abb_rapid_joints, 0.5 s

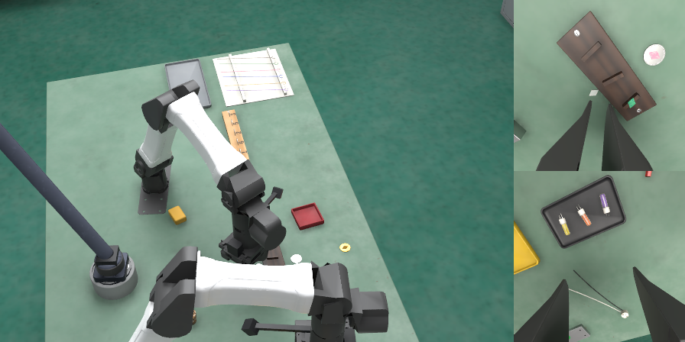R joints 1 27 73 82 91 1, 399 -297 115, -3 -1 -100, 0 100 -1, 75. L joints 51 27 88 64 88 -78, 330 30 44, -2 -3 -100, 78 -62 0, 18. Camera 373 -936 1262, -3 71 -70, 100 -1 -5
T_ROB_R: MoveAbsJ [0.8,26.9,72.9,82.2,90.7,0.9], vmax, fine, tool0;
T_ROB_R: g_MoveTo 75.0;
T_ROB_L: MoveAbsJ [50.6,26.8,88.5,64.0,88.1,-77.7], vmax, fine, tool0;
T_ROB_L: g_MoveTo 18.5;

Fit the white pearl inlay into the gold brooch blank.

T_ROB_L: MoveAbsJ [52.6,24.5,95.3,59.7,88.9,-87.1], vmax, fine, tool0;
